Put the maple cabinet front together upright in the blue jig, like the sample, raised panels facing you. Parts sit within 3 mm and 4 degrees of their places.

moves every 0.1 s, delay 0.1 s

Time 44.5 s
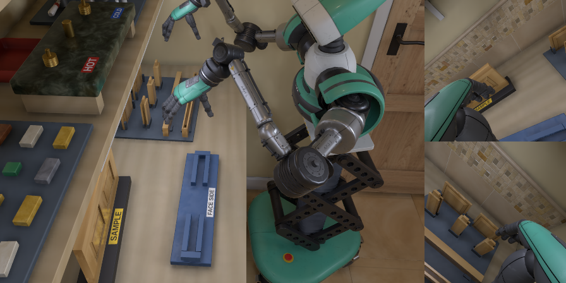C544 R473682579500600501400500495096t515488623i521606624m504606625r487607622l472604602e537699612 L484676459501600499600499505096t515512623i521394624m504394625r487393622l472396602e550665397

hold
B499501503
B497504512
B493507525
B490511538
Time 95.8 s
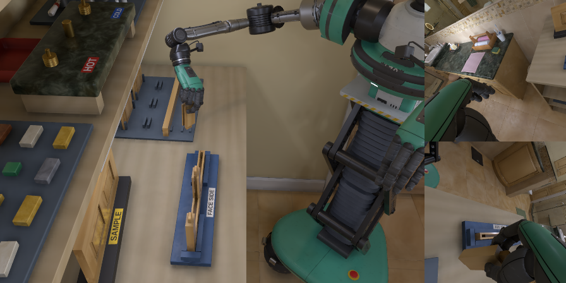C544 R481703501474593476573502432015t516535624i523565624m504564624r490540566l479539560e543660569 L588638376501600500570499571096t515512623i521394624m504394625r487393622l472396602e672640379

R509501475501480500500
R509501475500480500500
R509502476500480500500
R509502476501480499500
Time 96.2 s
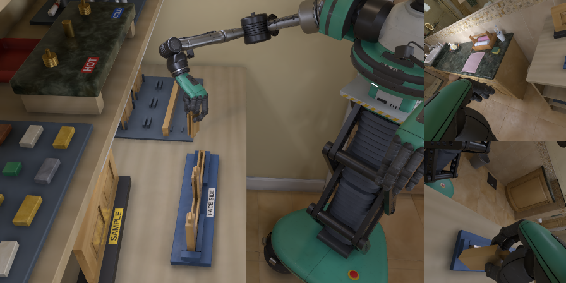C544 R485704492482594471588502452015t516535624i523565624m504564624r490540566l479539560e538663557 L588639376501600500570499571096t515512623i521394624m504394625r487393622l472396602e672640379

R509501476501481500500
R509500477501482500500
R508501480501484500500e493496476
R506501484500487500500e493494481
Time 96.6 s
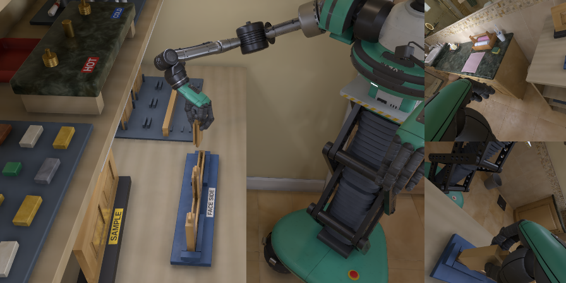C544 R489705482491594468597502478015t516535624i523565624m504564624r490540566l479539560e534664545 L588639376501600500570499571096t515512623i521394624m504394625r487393622l472396602e672640379

R504500489500491500500e494494486
R503500494500495500500e497497492
R501500498
hold
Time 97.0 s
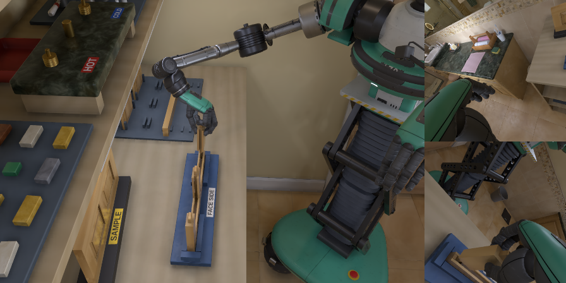C544 R491706476497595467600502495015t516535624i523565624m504564624r490540566l479539560e532662538 L588639376501600500570499571096t515512623i521394624m504394625r487393622l472396602e672640379

hold
hold
R500501500500499499500
R499503499500497498500
R499504499499496498500
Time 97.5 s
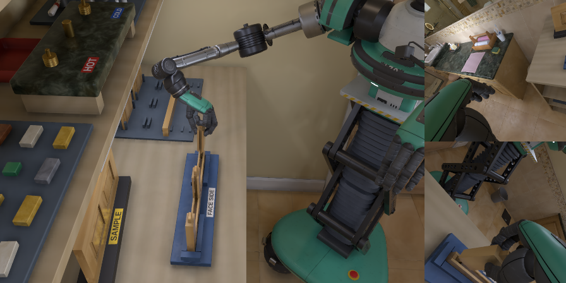C544 R491706476498594467600501496015t516535624i523565624m504564624r490540566l479539560e532662538 L588639376501600500570499571096t515512623i521394624m504394625r487393622l472396602e672640379

R499505498499496498500
R499505500499497499500
R500506499
R500506500
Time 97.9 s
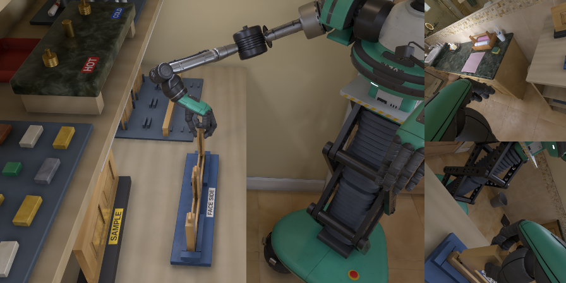C544 R491708475502594466600499501015t516535624i523565624m504564624r490540566l479539560e532662534 L588639376501600500570499571096t515512623i521394624m504394625r487393622l472396602e672640379

R500506500
R500505501
R500505500
R500505500
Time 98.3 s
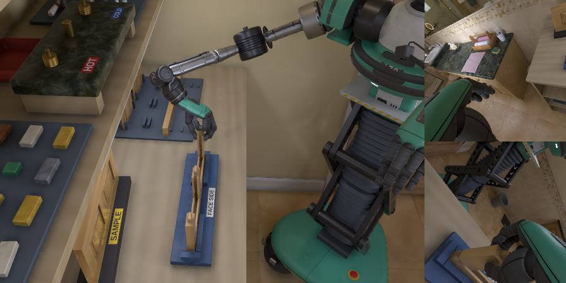C544 R491711475502594466600499501015t516535624i523565624m504564624r490540566l479539560e532663534 L588639376501600500570499571096t515512623i521394624m504394625r487393622l472396602e672640379

R500505500
R501504500
R501503500
R500503500
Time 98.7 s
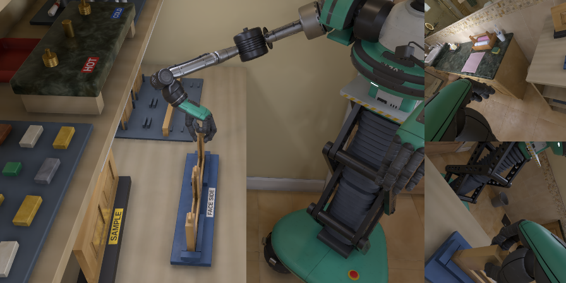C544 R491713475502594466600499501015t516535624i523565624m504564624r490540566l479539560e532663534 L588639376501600500570499571096t515512623i521394624m504394625r487393622l472396602e672640379

R500503500
hold
Rm500493497
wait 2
Rt500512496i500495498m501495498
R500500500t500503500i500499500m500499500
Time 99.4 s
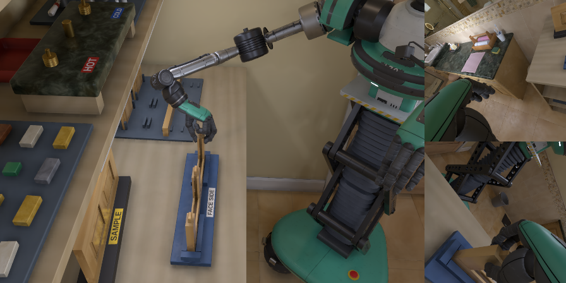C544 R491713475501594466600499501015t516535624i523565623m504564624r490540566l479539560e532663533 L588639376501600500570499571096t515512623i521394624m504394625r487393622l472396602e672640379

Rt500499500i500501500m500501500
Rt500499500i500501500m500501500
Rt500498500i500502500m500502500
R500498500t500498500i500502500m500502500
R500485501t500497500i500503500m499503500
R500470502t500496500m500502500e495490507
R497462506500505500500t499493500i500502501m501501501
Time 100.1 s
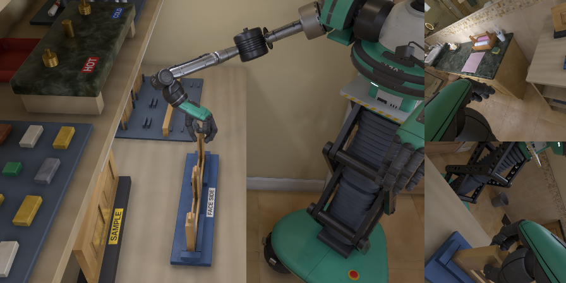C544 R491712475502594466600499501022t516531624i523569624m503567624r490540566l479539560e532663534 L588639376501600500570499571096t515512623i521394624m504394625r487393622l472396602e672640379

R494465510499511500500m502501501
R491477514498516500500i501500501m502501501
R490489516498519500500t499498500m502501500
R490498517498520500500m501501500
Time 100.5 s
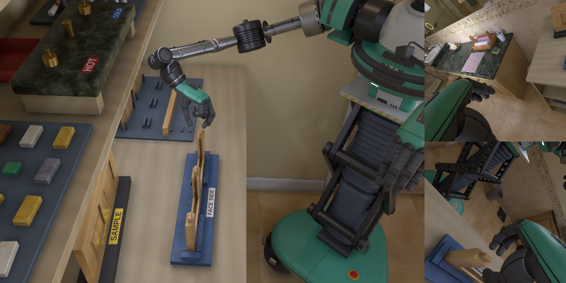C544 R489698478497594465599499488030t516525624i523571625m505569625r490540566l479539560e531659541 L588639376501600500570499571096t515512623i521394624m504394625r487393622l472396602e672640379

R489501517498520500500m501501500
R489503517498520501500t500499500
R489503517498520501500
R490503517498519500500
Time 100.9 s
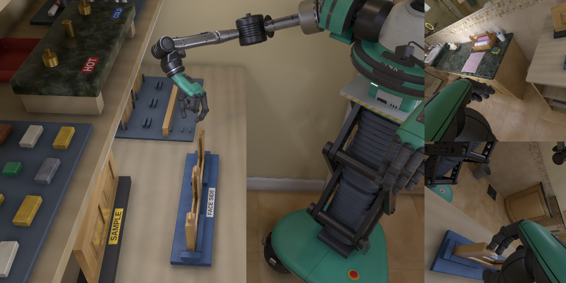C544 R484698484488593465593499464031t515524624i524570625m506570625r490540566l479539560e534660552 L588639376501600500570499571096t515512623i521394624m504394625r487393622l472396602e672640379

R489503516498519500500
R489504516498520501500e510491528
R489504516498520501500
R489503516498520500500
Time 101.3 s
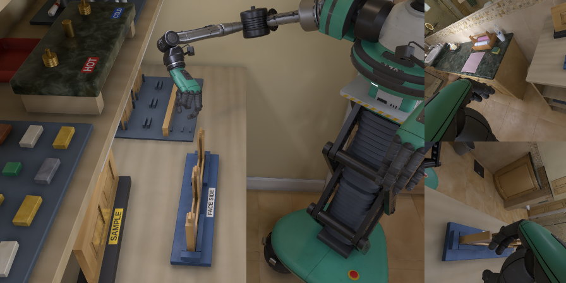C544 R479700492476592468578498437032t515523624i524570625m506570625r490540566l479539560e538658563 L588639376501600500570499571096t515512623i521394624m504394625r487393622l472396602e672640379

R489502516498520500500
R489503516498520501500
R488503515498519501500
R488503515498519500500
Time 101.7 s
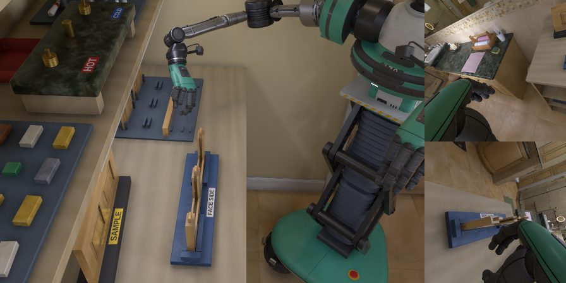C544 R475701498469591473560497420032t515523624i524570625m506570625r490540566l479539560e543653573 L588638376501600500570499571096t515512623i521394624m504394625r487393622l472396602e672640379

R488503515497519500500e511496514
R488504514497520500500
R487504514498520500500
R486504514498520500500
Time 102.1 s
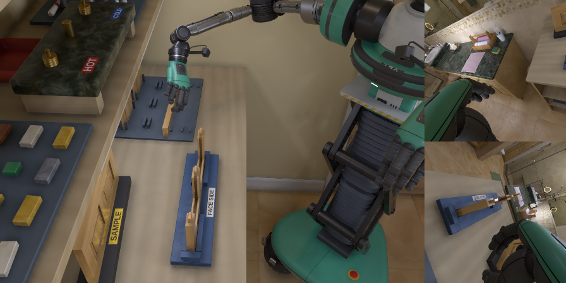C544 R469702504461590480533494406032t515523624i524570625m506570625r490540566l479539560e547651578 L588638376501600500570499571096t515512623i521394624m504394625r487393622l472396602e672640379

R486503514498520500500
R486503513497519500500
R486503513497519500500
R485503513497520500500e505499505
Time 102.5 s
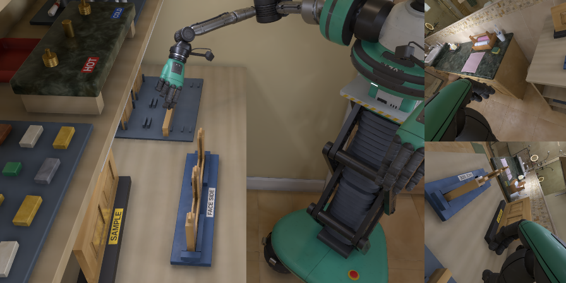C544 R463703510457589488506490401032t515523624i524570625m506570625r490540566l479539560e551654581 L588639376501600500570499571096t515512623i521394624m504394625r487393622l472396602e672640379

R485503512497520500500e503495505
R485503511497520499500
R485504512497520499500
R484503512497520500500
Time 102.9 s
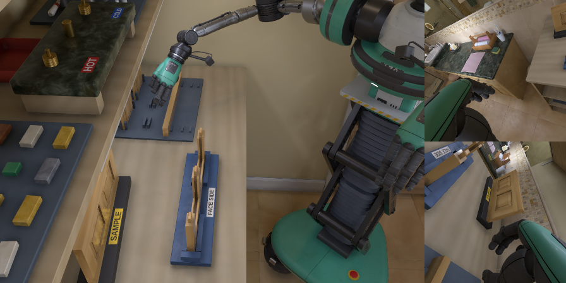C544 R457705515455589497479486403032t515523624i524570625m506570625r490540566l479539560e552653583 L588639376501600500570499571096t515512623i521394624m504394625r487393622l472396602e672640379

R483503512497520500500
R483502511497520500500
R483502511497520499500
R483503510496520499500
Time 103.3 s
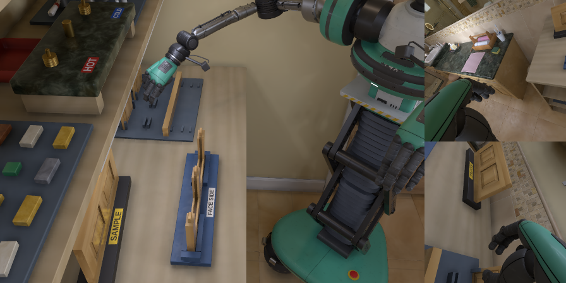C544 R450706520456590505454482413032t515523624i524570625m506570625r490540566l479539560e551649583 L588638376501600500570499571096t515512623i521394624m504394625r487393622l472396602e672640379

R482502510496520500500
R482503510496520500500
R482503510496520500500
R481502510495520500500e493506490
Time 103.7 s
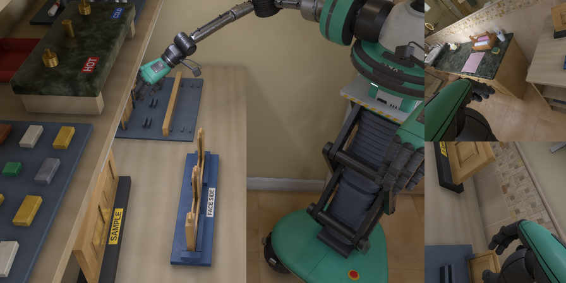C544 R443707525459591512432478430032t515523624i524570625m506570625r490540566l479539560e547647580 L588639376501600500570499571096t515512623i521394624m504394625r487393622l472396602e672640379

R482502510495519499500e495517488
R482502509495519499500e496526485
R483504508496519499500
R482503509496520500500
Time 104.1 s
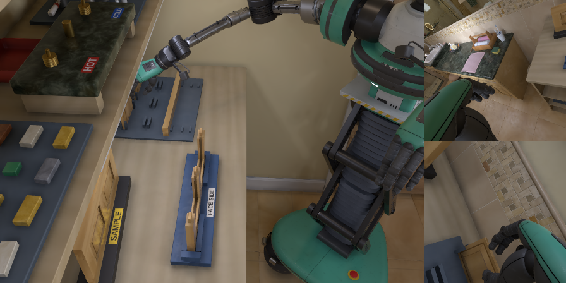C544 R437708528463592515417476449032t515523624i524570625m506570625r490540566l479539560e545653575 L588638376501600500570499571096t515512623i521394624m504394625r487393622l472396602e672640379

R482502509496520500500
R483503509496519499500
R483503508496518499500
R484503508496517499500
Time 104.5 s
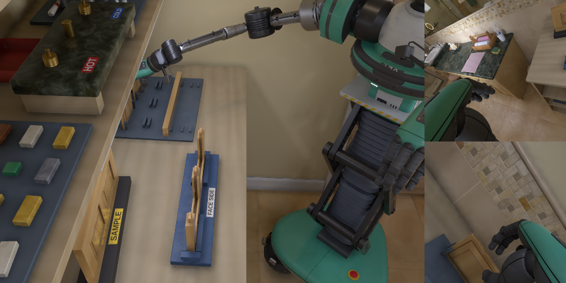C544 R429710533470593520406474478032t515523624i524570625m506570625r490540566l479539560e542662566 L588638376501600500570499571096t515512623i521394624m504394625r487393622l472396602e672640379

R486502507497516500500
R489501506498513500500
R492501505498510500500
R496501503
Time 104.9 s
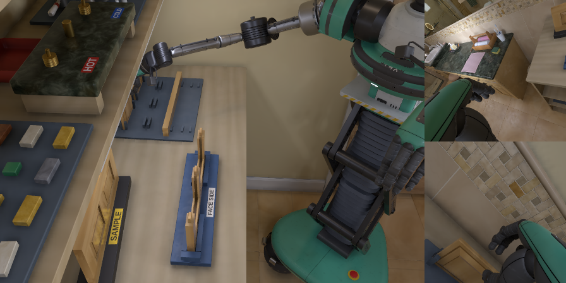C544 R423710536475594521403474501032t515523624i524570625m506570625r490540566l479539560e538665555 L588639376501600500570499571096t515512623i521394624m504394625r487393622l472396602e672640379

hold
hold
hold
R499503500t500505500i500497500m500495500
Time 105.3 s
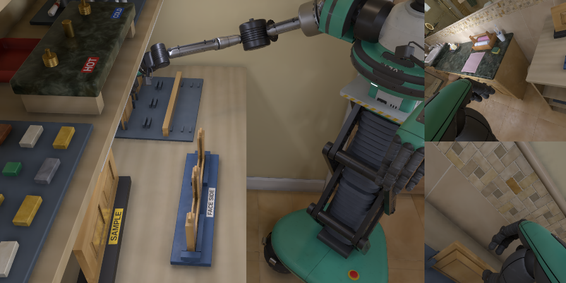C544 R422711537476595521404474505032t515523624i524570625m506570625r490540566l479539560e537665553 L588638376501600500570499571096t515512623i521394624m504394625r487393622l472396602e672640379

R498507501
R498512500i500496500
R499513501501501500500t500504500i500497500m500495500
R499511500t500503500i500496500m500495500
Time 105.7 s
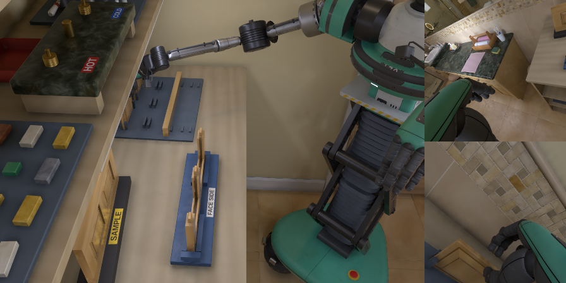C544 R421713537476595521404474505024t515528624i524567625m506566625r490540566l479539560e537666552 L588639376501600500570499571096t515512623i521394624m504394625r487393622l472396602e672640379

R500508500t500504500m500495500
R500505500t500503500i500496500m500495500
Rt500504500i500496500m500495500
Rt500504500m500495500
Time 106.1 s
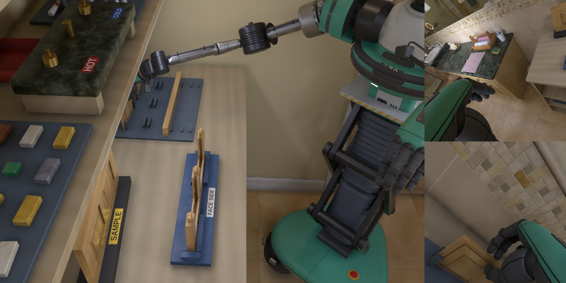C544 R421717537476595522404474506014t515532624i524562625m506559625r490540566l479539560e537667550 L588639376501600500570499571096t515512623i521394624m504394625r487393622l472396602e672640379

Rt500504500i500496500m500495500
Rt500504500i500496500m500495500
Rt500499500i500496500m500500499
Ri500496500m500501499
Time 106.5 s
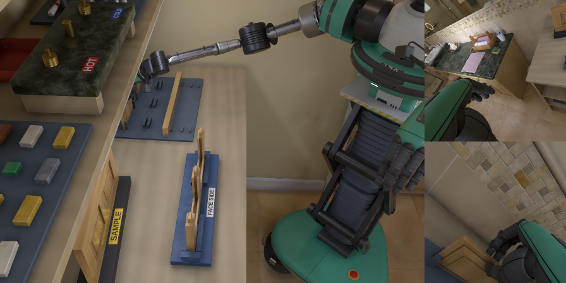C544 R421717537476595522404474506007t515535625i524558625m506555626r490540566l479539560e537667549 L588639376501600500570499571096t515512623i521394624m504394625r487393622l472396602e672640379

Ri500496500
Ri500496500
Ri499495500
Rt500508498i499498499m500497499r500500499l500500499
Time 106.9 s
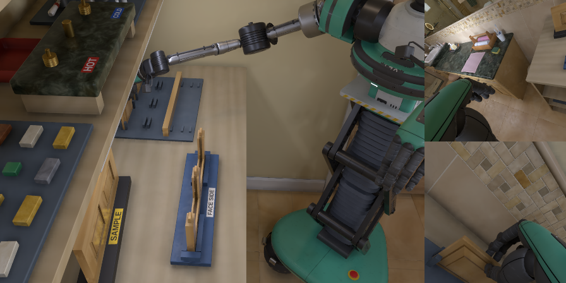C544 R421717537476595522404474506007t515533624i524554625m506556625r490540566l479539560e537667549 L588639376501600500570499571096t515512623i521394624m504394625r487393622l472396602e672640379

R500492500t501516495i498495497m499494497r500500497l501500497
R500478500t502522492i498493496m499491496
R500461500t502519493i498491496r500500497
R502450499r500500497l501500497
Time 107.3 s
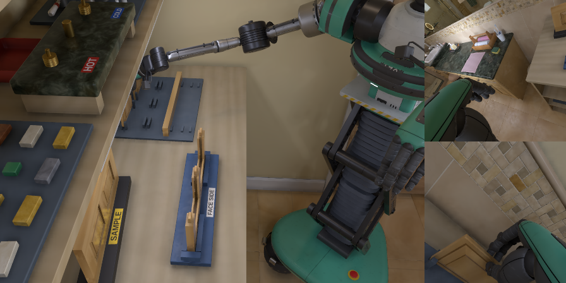C544 R421712537476594522404474506003t515537624i524554625m506555625r490540564l479539557e537666551 L588639376501600500570499571096t515512623i521394624m504394625r487393622l472396602e672640379

R506449490r500500497
R514458475r500500497
R521472461r500500497l500500498
R525483454
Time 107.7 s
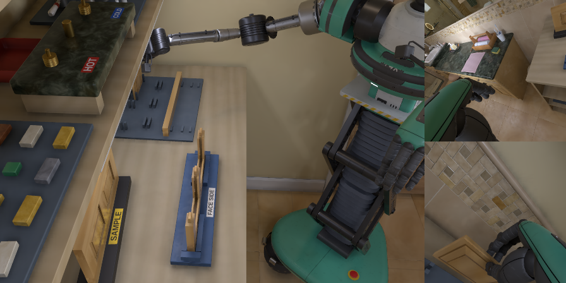C544 R424694530476594522404474506003t515536624i524553625m506554625r490540561l479539555e536662555 L588638376501600500570499571096t515512623i521394624m504394625r487393622l472396602e672640379

R527491451r500501497l500500498e500505493
R528493450
R527492450499499499500
R527492449r499501499l500501499
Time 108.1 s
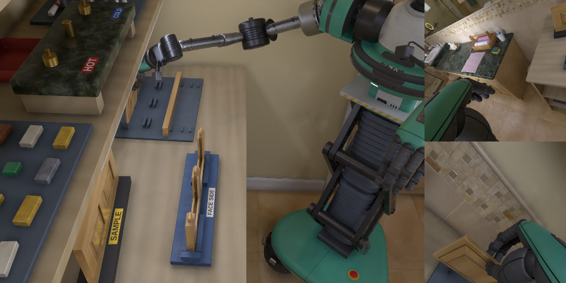C544 R435690511476594522404474506003t515536624i524553625m506554625r491541558l479539553e536664553 L588638376501600500570499571096t515512623i521394624m504394625r487393622l472396602e672640379

R528493449
R528493449
R527493450r500501499l500501499
R527492450
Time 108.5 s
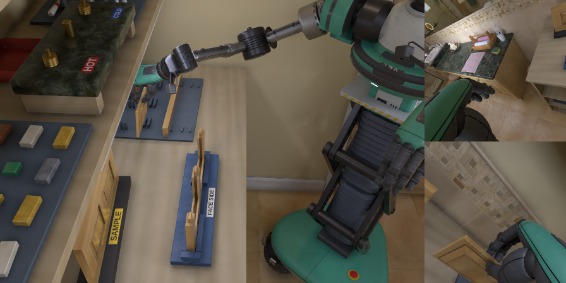C544 R445687493476595521404474506003t515536624i524553625m506554624r490541557l479540552e536668543 L588639376501600500570499571096t515512623i521394624m504394625r487393622l472396602e672640379

R527492450
R528492450
R528492450e500499465
R528492450
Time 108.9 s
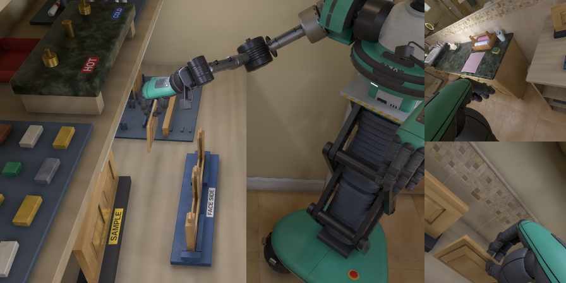C544 R456685473476595521403474506003t515536624i524553625m506554624r490542556l478541551e536670530 L588639376501600500570499571096t515512623i521394624m504394625r487393622l472396602e672640379

R527492450
R528493450499499499500
R528492451
R528492451
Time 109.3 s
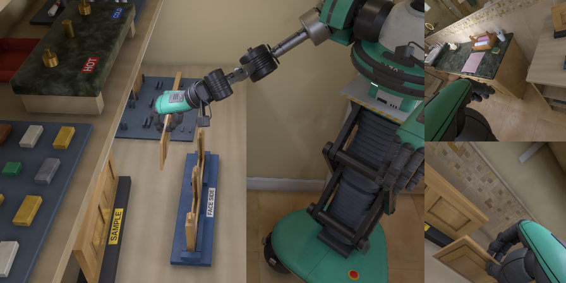C544 R469681450477595520403475505003t515536624i524553625m506554625r490542556l478541551e537669515 L588639376501600500570499571096t515512623i521394624m504394625r487393622l472396602e672640379

R527492451
R527492451
R526492453
R524493457e512482465
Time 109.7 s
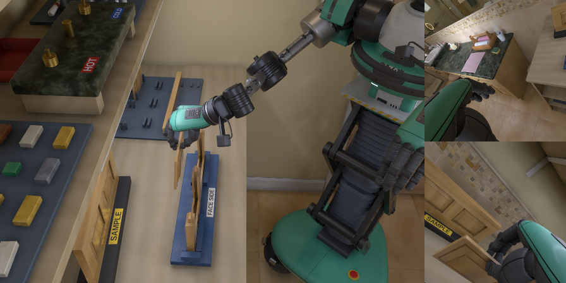C544 R480679430477595520403476505003t515536624i524553625m506554625r490542556l478541551e541665498 L588639376501600500570499571096t515512623i521394624m504394625r487393622l472396602e672640379

R520494465
R516495473
R511497482
R505498491
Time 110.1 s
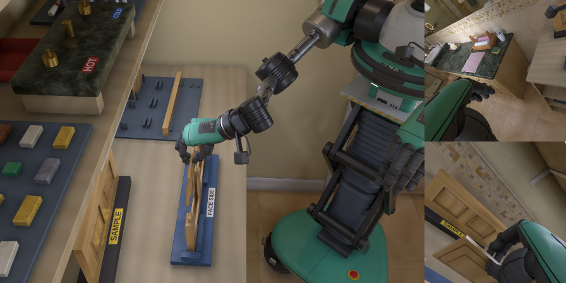C544 R487677418477595520403476505003t515536624i524553625m506554625r490542556l478541551e546659486 L588639376501600500570499571096t515512623i521394624m504394625r487393622l472396602e672640379

hold
hold
hold
hold
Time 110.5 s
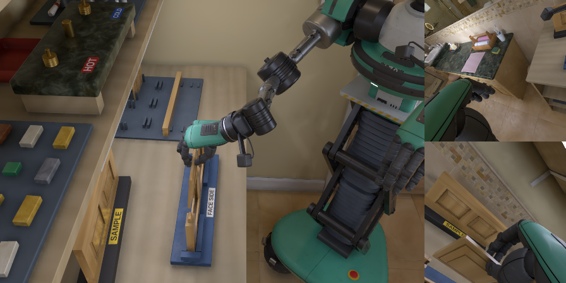C544 R488676415477595519403476505003t515536624i524553625m506554625r490542556l478541551e548658483 L588639376501600500570499571096t515512623i521394624m504394625r487393622l472396602e672640379

Rm500492496r500498501l501499502
hold
Rr500498501
Rr500498501l501499501
Rr500498501
Rl501499501
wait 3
R499500499501500497500
R496500498503501493500
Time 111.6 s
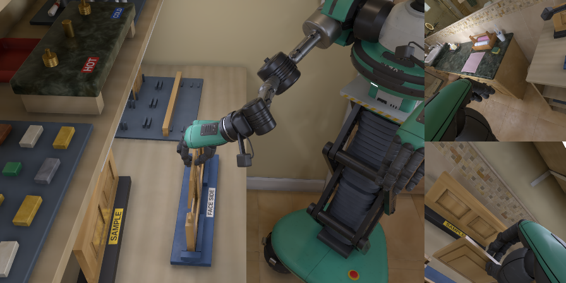C544 R488676415477595519403476505003t515536624i524553625m507554624r490538559l479539554e548658484 L588639376501600500570499571096t515512623i521394624m504394625r487393622l472396602e672640379

R495501497504501492500
R497502498503501495500
R500504500
R501504501
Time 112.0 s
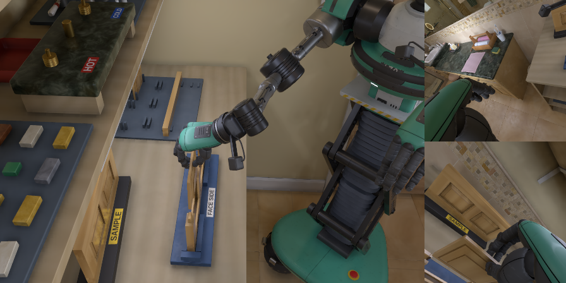C544 R487677415486596524401484506003t515536624i524553625m507554624r490538559l479539554e549652479 L588639376501600500570499571096t515512623i521394624m504394625r487393622l472396602e672640379

R500505501
R500505501
R500506500
R500505500
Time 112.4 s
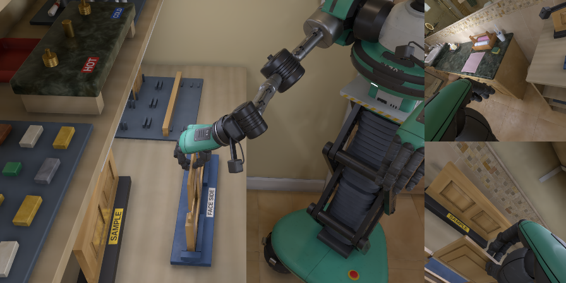C544 R487679415486596524401484506003t515536624i524553625m507554624r490538559l479539554e549653480 L588638376501600500570499571096t515512623i521394624m504394625r487393622l472396602e672640379

R500505500
R500505500
R500505501
R500505500
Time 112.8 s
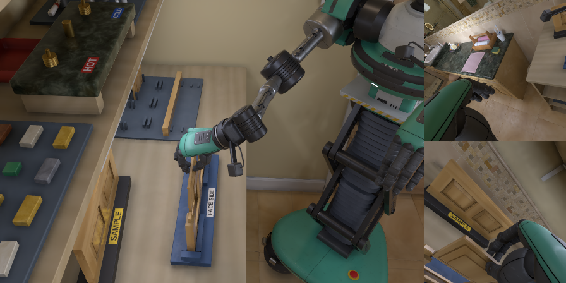C544 R487682415486596524401484506003t515536624i524553625m507554624r490538559l479539554e549654480 L588639376501600500570499571096t515512623i521394624m504394625r487393622l472396602e672640379

R500506500
R500506500
R500504501
R500501501
